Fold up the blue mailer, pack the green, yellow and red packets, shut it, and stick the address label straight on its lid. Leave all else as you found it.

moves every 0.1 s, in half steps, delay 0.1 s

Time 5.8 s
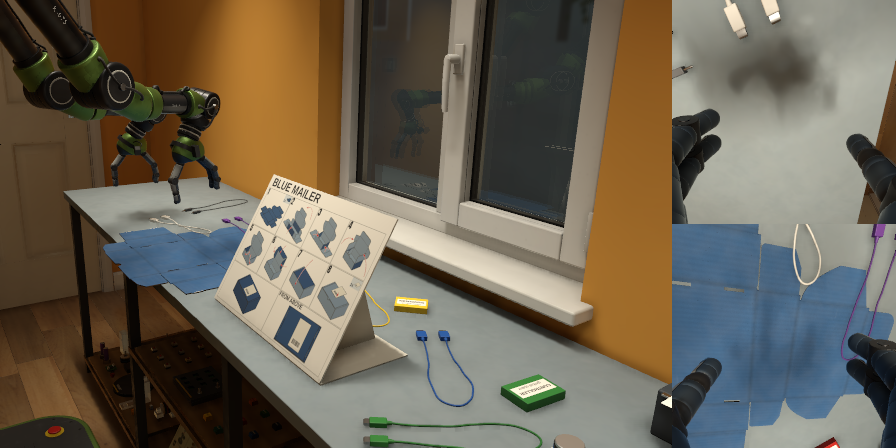C515 R409583657516597517561477575098t500441645i512557646m488557646e373513582 L347592733502599514407507463098t500558646i512443647m488443647e314519660

R526482472513452466500t500518501i500486501m500486501 L612460478525538496500t500489500i500511500m500511500
R525474465511452465500t500503500i500498500m500498500 L613458472525538496500t500489500i500511500m500511500
R522468461507452465500t500516499i500487500m500487500 L614454466525538496500t500489500i500511500m500511500
R519462454503452464500t500495499i500503499m500503499 L613452460525538494500t500489500i500512500m500512500
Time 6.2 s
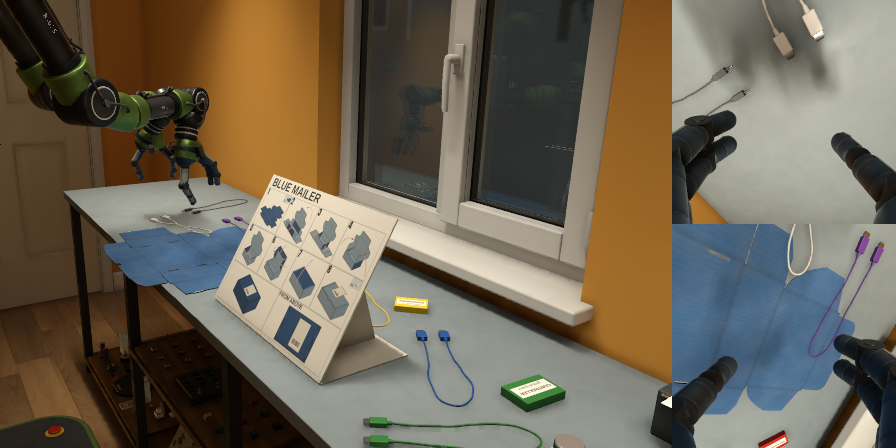C515 R414580654526592530534462586077t500453646i512548647m488548647e368521572 L364586730508596526402512484072t500545646i512456647m488456647e319520655

R518456448501454464500 L612450454525540494500t500489500i500512500m500512500
R515450442497456463500 L611450448526540492500t500496499i500503499m500503499
R513444437495458463500 L612448442526538492500t500484497i500512498m500512498
R510438431491460462500 L609446435525538492500t500498500i500501500m500501500
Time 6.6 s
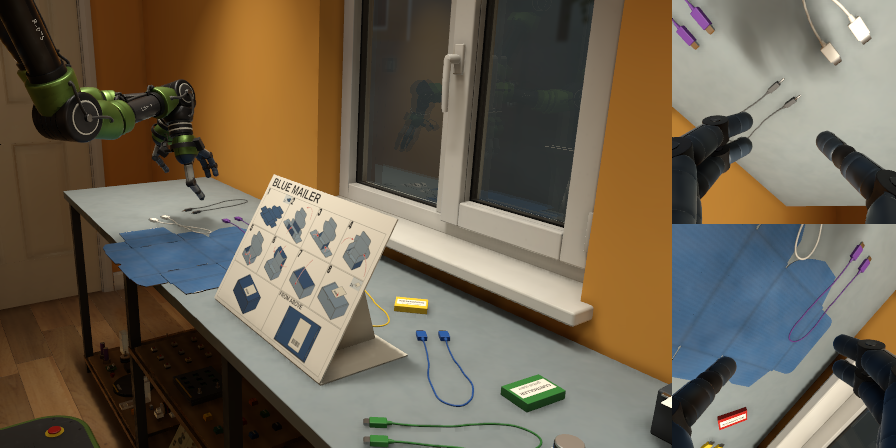C515 R417574646534586538504458591083t500450646i512549646m488549646e362526560 L382579724517592536401516507051t500535645i512467647m488467647e322521648

R509434425487460462500 L607444431524538491500t500486497i500512498m500512498
R506430418485462463500 L604442424524538491500t500503501i500500501m500500501
R505426412483466463500 L601440420524538489500t500502501
R502420407481468463500 L598438413524538489500i500496501m500496501
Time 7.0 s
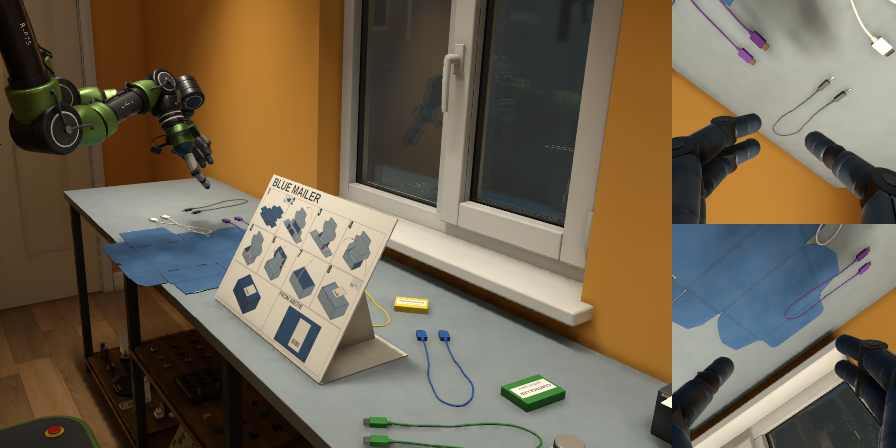C515 R419562633543580542474467590084t500449645i512550646m488550646e356530548 L401569712531584544407518531038t500528645i512473646m488473646e324522642

R501416401477470462500 L594436409524538487500
R498410393475474464500 L591434404522538487500
R497412394475478466500 L588434400522536487500
R498434419479486475500 L582434395522536487500
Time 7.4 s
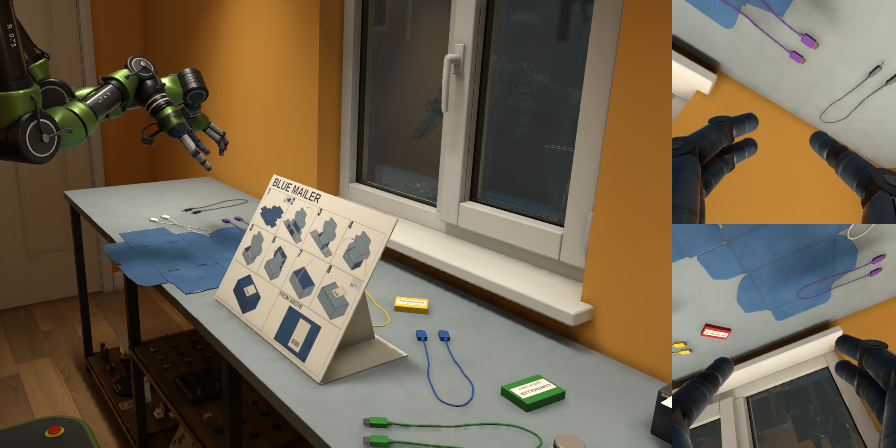C515 R419550620550576540457482588084t500449645i512550646m488550646e351532535 L415560700543577546415518549042t500530646i512471647m488471647e325522635

L577432390522536487500
R499484480 L572432385520536487500
L563432388520534487500
L545450418514526488500
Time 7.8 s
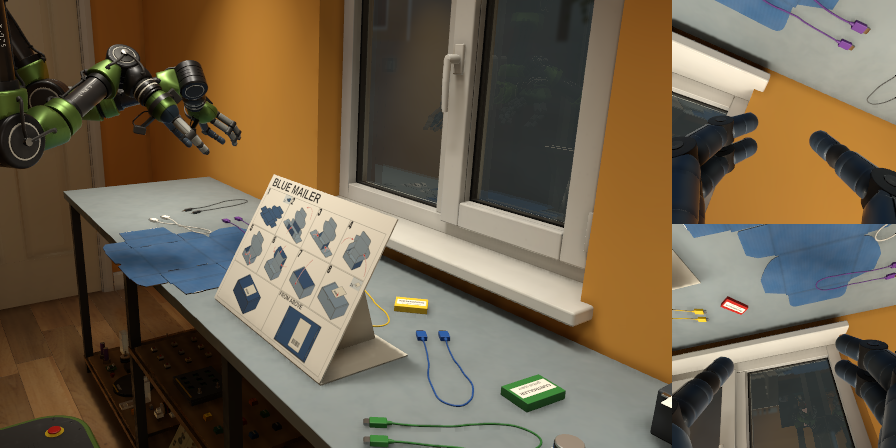C515 R419544611555574538451492587084t500449645i512550646m488550646e349532531 L428550683556569545427516566042t500530646i512471647m488471647e325523629

L523470451
hold
hold
hold
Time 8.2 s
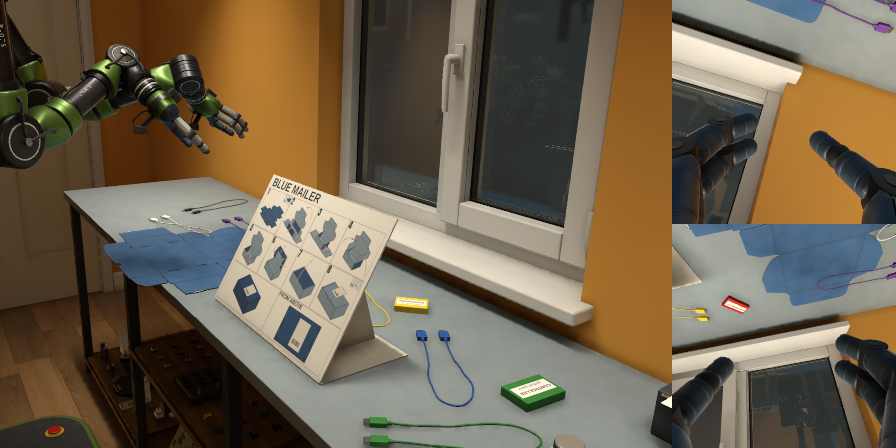C515 R419544611555574537451492587084t500449645i512550646m488550646e349532531 L432544675563564543434516573042t500530646i512471647m488471647e325524627

hold
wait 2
R496498499 L496496497
hold
hold
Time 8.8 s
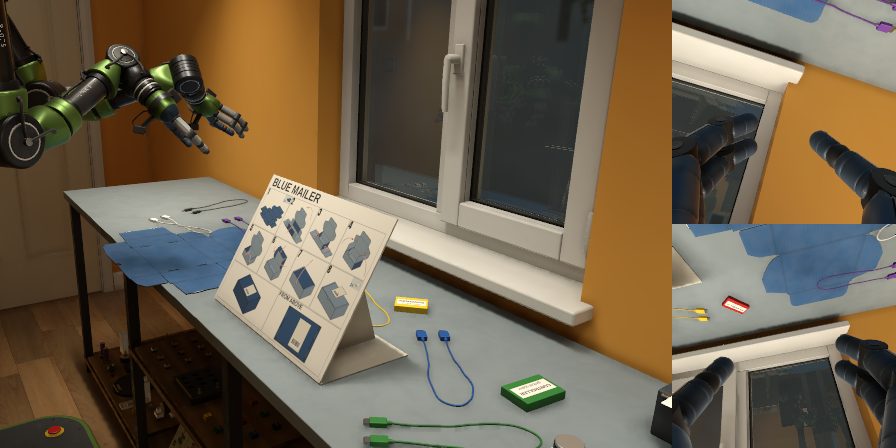C515 R419544611555574537451492587084t500449645i512550646m488550646e349532531 L432544675563564543434516573042t500530646i512471647m488471647e325524627

L496498499
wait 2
R498500500 L498500500
R498506500e500508500 L498508500e502506500
R498516500e500518500 L498518500e502518500
R498530500e500532500 L498530500e502530500
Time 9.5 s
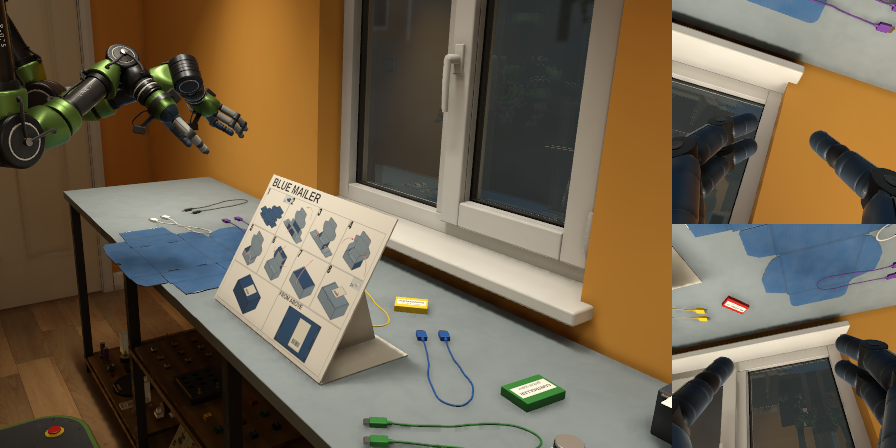C515 R419544612555574537451492587084t500449645i512550646m488550646e349532531 L432545675563564543434516573042t500530646i512471647m488471647e324524627

R498542500e500544500 L498540500e502542500
R498552500e500552500 L498550500e502550500
R498562498e498556498 L498562500e502556500
R498566498e499558496 L498566500e500558500
